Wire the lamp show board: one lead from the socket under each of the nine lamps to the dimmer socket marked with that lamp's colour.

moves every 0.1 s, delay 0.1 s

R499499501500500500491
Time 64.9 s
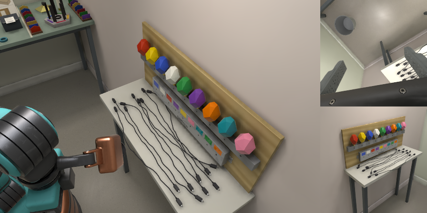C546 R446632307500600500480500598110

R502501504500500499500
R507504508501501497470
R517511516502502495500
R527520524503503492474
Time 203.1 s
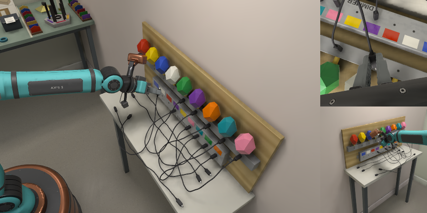C546 R493685454577556532439548563011

R473532530515489514500
R476534525515489514500
R481539518515490514500
R485545512514490513500
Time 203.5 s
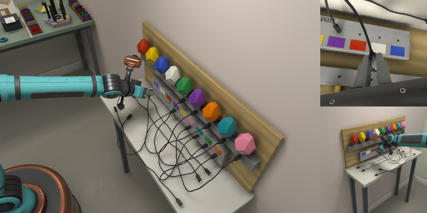C546 R484697464562560551425526561011

R490550507514491511500
R494553504513492509500
R498549503511494507500
R500542503508495505500
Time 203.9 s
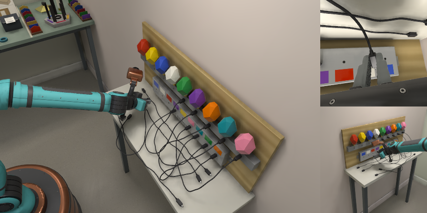C546 R481714467547558566416506555011

R501530502
R501518502
R500508502
hold
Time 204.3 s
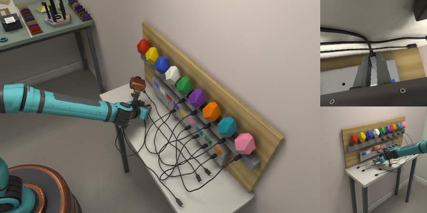C546 R482725468543556571415500552011

hold
hold
R500501501500500500508
R501503502
R502505504
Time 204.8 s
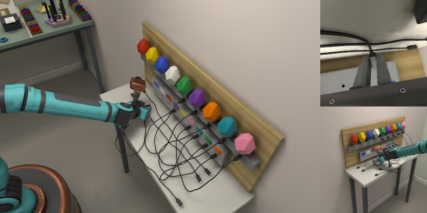C546 R482726469543556570415500552011

R503506505500500500508
R503506505
R503507505
R503507504501500500508
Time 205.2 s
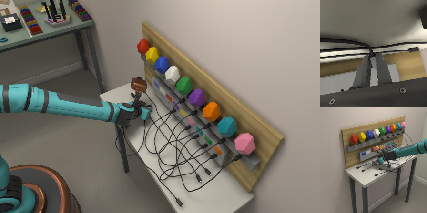C546 R483728470543556570415500552012

R503506504
hold
R500500501500500500510
R499499500500500500507
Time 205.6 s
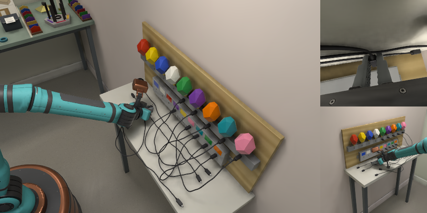C546 R484730472543556571415500552021

hold
R499498499
hold
hold
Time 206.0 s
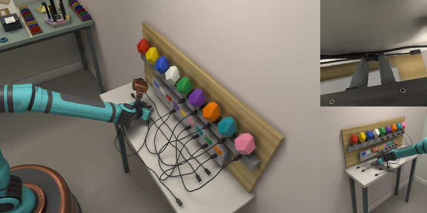C546 R484730472543556571415500552019

hold
hold
R500499500500500500481
R500498501
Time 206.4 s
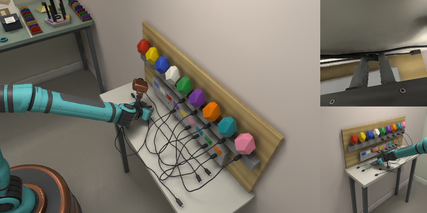C546 R484730472543556571415500552019

R500494501
R499486499
R498472498500501499500
R498458497499501499500
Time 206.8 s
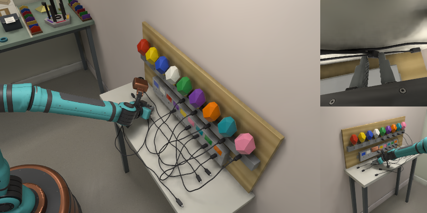C546 R484728472543556571415500552016

R499446496498502498500
R502442495495503497500
R506444491492506494500
R510450485489509491500
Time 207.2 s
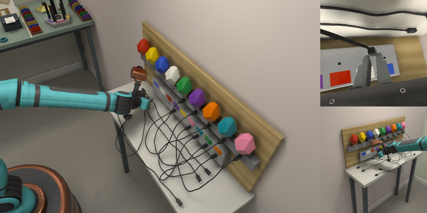C546 R484710471546558567416504554011

R515458477487511489500
R520463469486512487500
R524465462486513486500
R527464457486513486500
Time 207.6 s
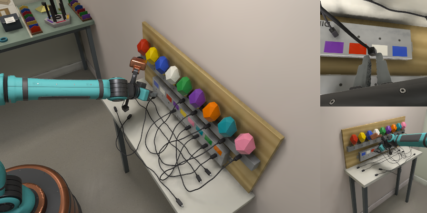C546 R490696463561560551425523562011

R530462453486513486500
R532462451485512486500
R532466452486512485500
R531475455487511485500
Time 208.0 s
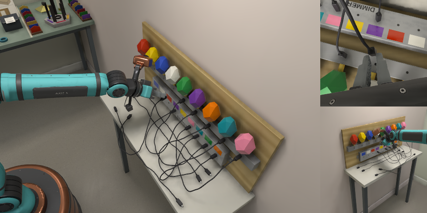C546 R499685449575556534438543566011

R526495464489508487500
R521516475492506490500
R514533487495503493500
R509541495497501495500
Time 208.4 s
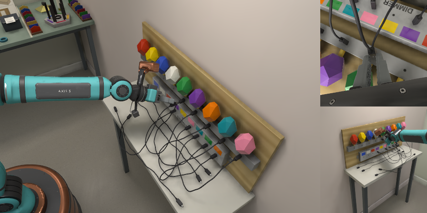C546 R510683436587546518454561565011

R506543499
R503541501
R502541502499501500500
R502539502
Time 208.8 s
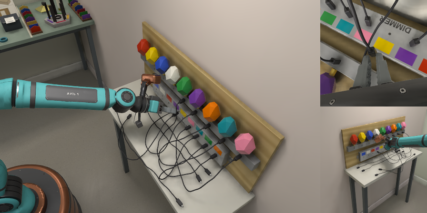C546 R512697436589543517457564564011

R503536503
R505532503500500499500
R507525504
R507515505
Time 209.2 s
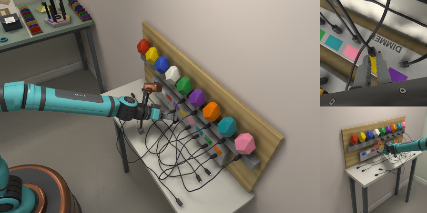C546 R514710437589543516458564564011

R505508504
R503502502
hold
hold
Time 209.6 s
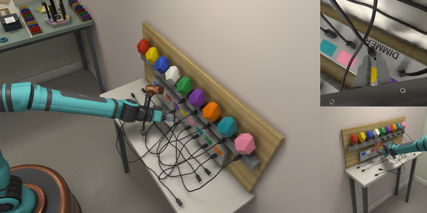C546 R516714438589543516458564564011

hold
R499497501497502498500
R498496502494503496500
R498495504491505494500
R499495505489506493500
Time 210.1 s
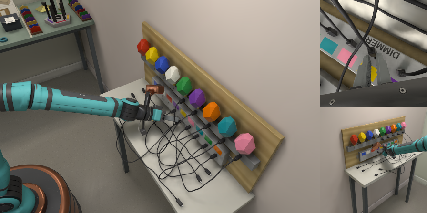C546 R516713439590541512461568562011

R500496504490505494500
R501497504493503496500
R501497501497502498500
R500498500
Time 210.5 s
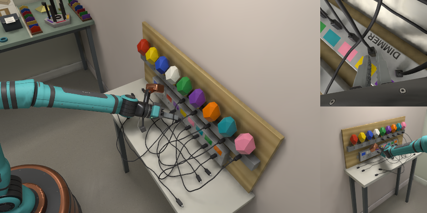C546 R516712440593536503469577556011

hold
hold
R501499501
R503499502
R504499503
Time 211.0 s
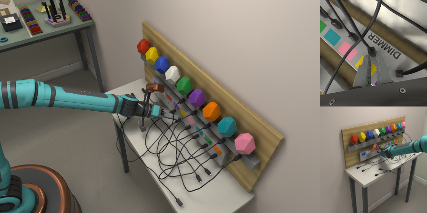C546 R516712440593535502469577556011

R503498502
R503498502
R505498503
R506498503
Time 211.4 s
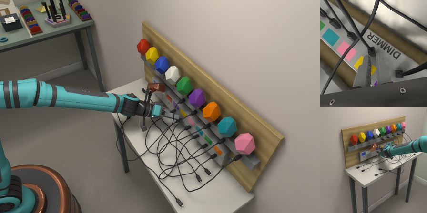C546 R517712441593536502469577556011

R506499504
R506499503
hold
hold
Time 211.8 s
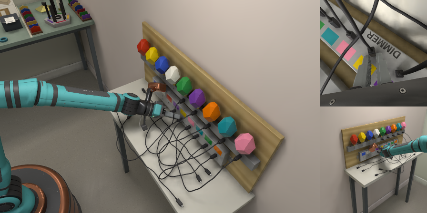C546 R518712442593536501469577556011

R506499502
R507499503501498498500
R509499504
R509499504
hold
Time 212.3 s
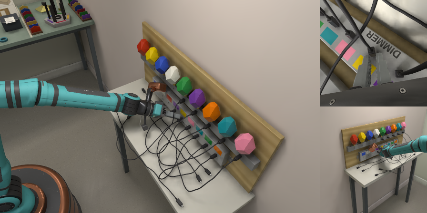C546 R518712442593536502469577556011

hold
R503499500500499500500
R501499499
R500499499500500500500
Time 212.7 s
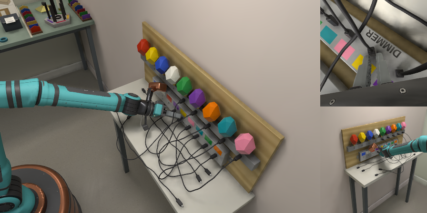C546 R519712443593536503469577556011

R500499499500500500511
hold
hold
hold
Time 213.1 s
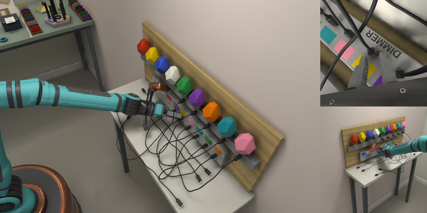C546 R519712442593536503469577556022

R498498499
R494497497
R489495495
R482487492501500500500
R477477490501499500500
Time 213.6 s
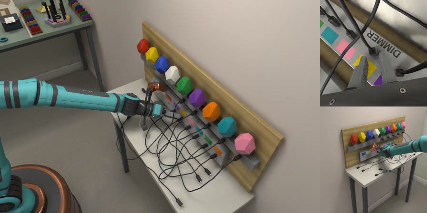C546 R517712441593536503469577556022

R476463489503498501500
R478453489504498502500
R482446491504497503500
R486444493504497504500
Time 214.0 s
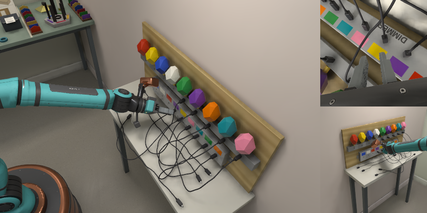C546 R509699438593537506467574558022

R489446497504497504500
R492452503505497505500
R493464512506497507500
R492478522507496509500
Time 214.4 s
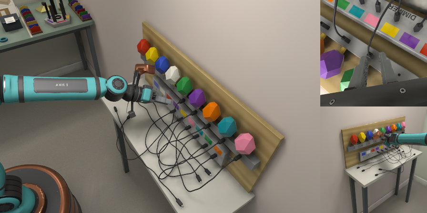C546 R506681437590541511461569560022

R484498530508494512500
R474514533509493514500
R461525528510491515500
R450530521511490516500
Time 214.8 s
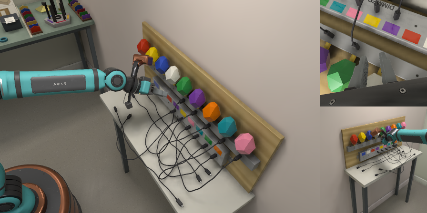C546 R501680446584551519449559563022

R443531515512488516500
R440532511512487516500
R440534509512487515500
R441536508513487514500
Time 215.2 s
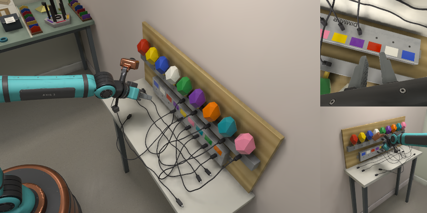C546 R481693452567563539430537561022

R445539506513486514500
R451543505514486513500
R461546504513487513500
R471546503513488512500
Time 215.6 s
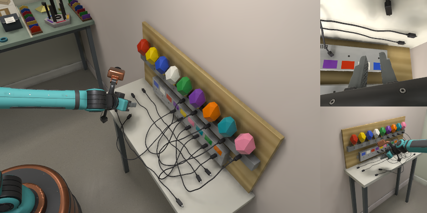C546 R462707454549564558417516553022

R481538501510490510500
R489528500507493507500
R495515499504496504500
R497507499
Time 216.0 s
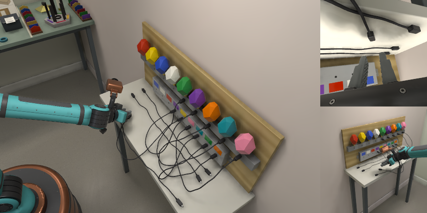C546 R456719455536562570410501544022

hold
hold
hold
R501505502
R502511503500499500500
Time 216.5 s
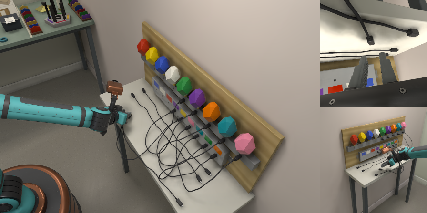C546 R456720455534562571410500543022

R502520505
R502523506500498500500
R501520505
R501514503
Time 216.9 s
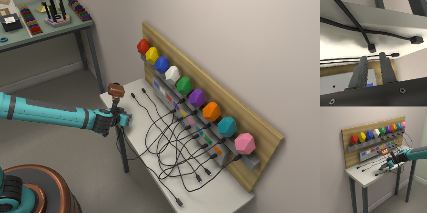C546 R457725456533562571410500543022

hold
hold
R499499499
R499499499500500500478
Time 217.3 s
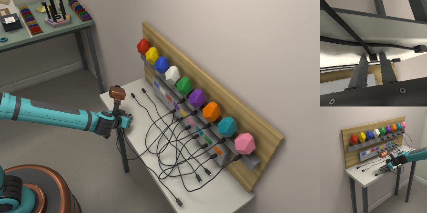C546 R457730457533562572409500542022

hold
hold
hold
R499498500
R499494499
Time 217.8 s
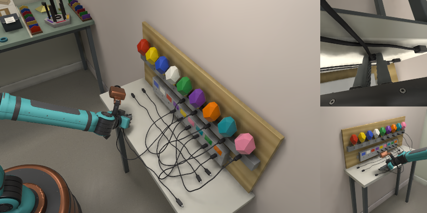C546 R457730457533562572409500542011

R499487499
R499473498500501500500
R499460499499502500500
R503449503497505501500
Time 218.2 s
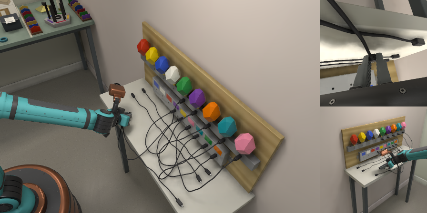C546 R457725457533562571409500542011

R508445510496508502500
R516447521495513502500
R523452530496517502500
R528457539499520500500
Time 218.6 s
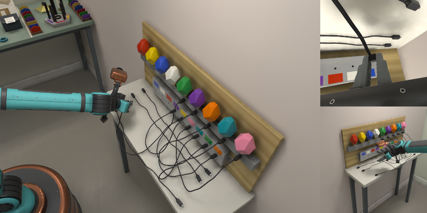C546 R461707461539567564414500552011

R530461544501521499500
R530462546503522497500
R530461545504521496500
R529463541504519495500
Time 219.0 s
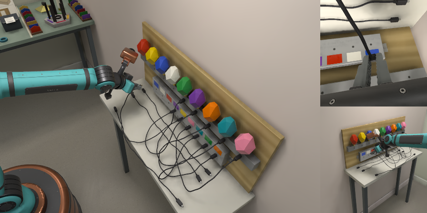C546 R471694476554566552430500572011

R526467535504516496500
R521477525503511497500
R514485515502506498500
R508493507
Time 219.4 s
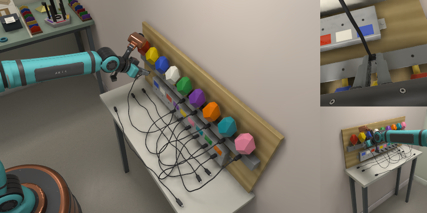C546 R479684488564563545443500582011

R502496502500501499500
hold
hold
hold
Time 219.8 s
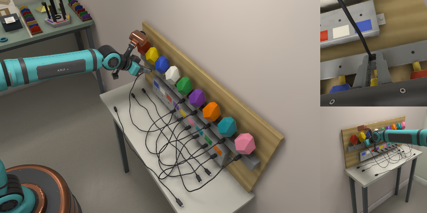C546 R481683490566562543445500583011

R502499500502500498500
R505499501503500497500
R507499502502500497500
R507499503501500498500
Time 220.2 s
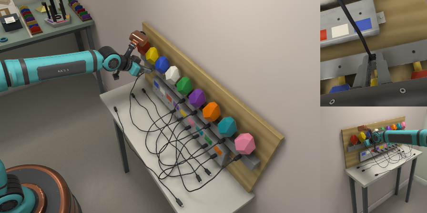C546 R482683490567560544445500583011

R507499504
R507499505
R510499506501500499500
R512500507501500498500
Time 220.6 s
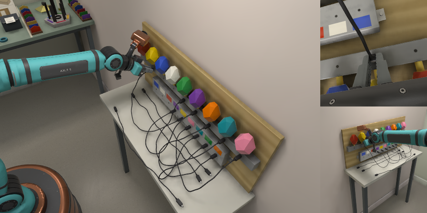C546 R484683491568559545445500583011

R511501506
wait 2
R504499502
R501499500501500499500
R500499499
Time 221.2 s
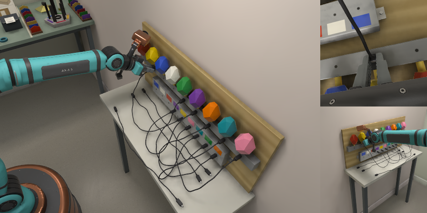C546 R485683492568558545445500583011

R500499499500500500511
hold
hold
hold
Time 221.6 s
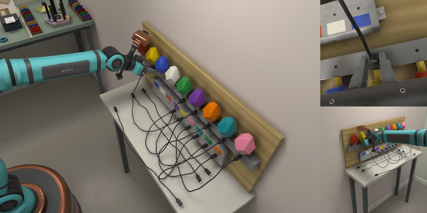C546 R486684492568558545445500583022

R497496498
R495495496
R490492494
R481487491500498500500
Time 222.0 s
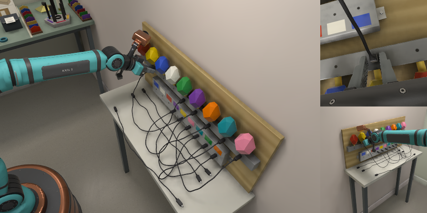C546 R485683492568558545445500583022

R472484489500496500500
R463486492501491500500
R458490497501485499504
R457499503501481499500
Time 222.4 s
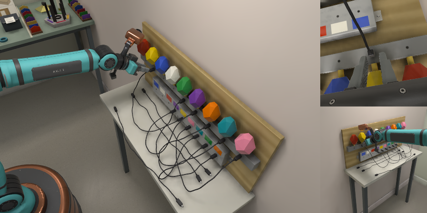C546 R477679489566558548441500581022

R460505507500478500500
R468510509500477500500
R477512510500476501500
R486510508500476501500
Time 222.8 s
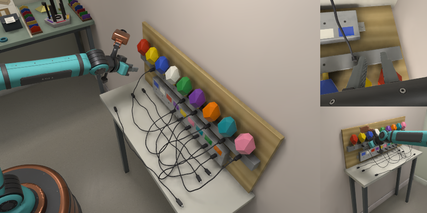C546 R463680491553558562423501564026

R492505506500476501500
R495501504501476500500
R496501502500476500500
R497505501500476501500
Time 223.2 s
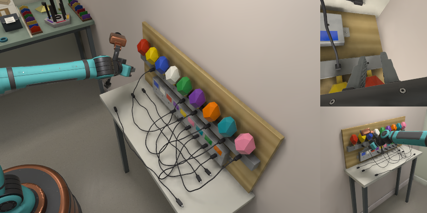C546 R460683493533558575408500540026

R498511500500477501500
R498524500500478501500
R498537500501480500500
R498549500501484500500
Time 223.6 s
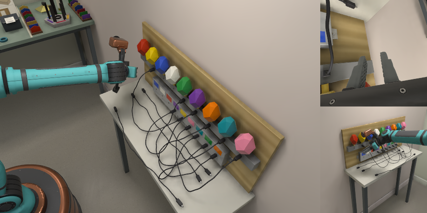C546 R459687494511558581401500513026

R499557500501488500500
R499560499501493501500
R499557499501496500500
R499545499501498500500
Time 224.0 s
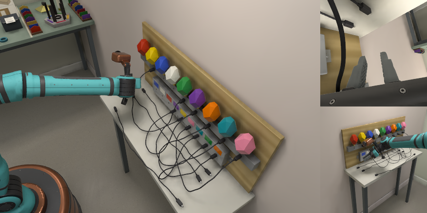C546 R459706494498557582400500497026

R498531499
R499516499
R499507499
hold
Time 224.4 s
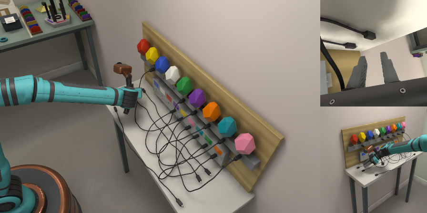C546 R459719494496556583400500495026

hold
hold
R499504502500496500500
R499511504501492500500
R500521507501487500500
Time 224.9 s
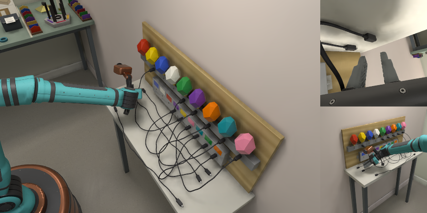C546 R458720494495556582400500494026

R500525507500486501500
R499522505500489501500
R499514503500493500500
hold
